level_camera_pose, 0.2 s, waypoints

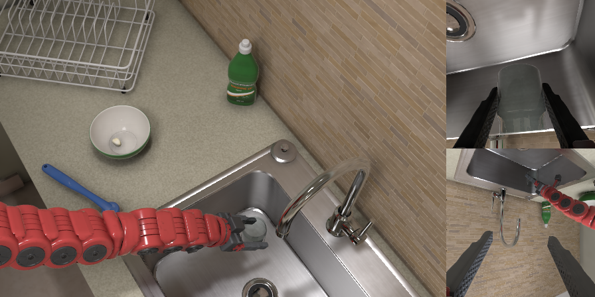R -16 906 65, 34 38 86, -92 -5 39, 80. L 110 1238 533, 66 70 28, -38 -1 92, 58. Camera 2101, 2 85 53, 100 -2 0
R496727266534538586408495539080 L528810383566570528462499592058

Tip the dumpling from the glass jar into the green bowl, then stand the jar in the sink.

R496727266535537586408495539080 L527811383566570528462499592048
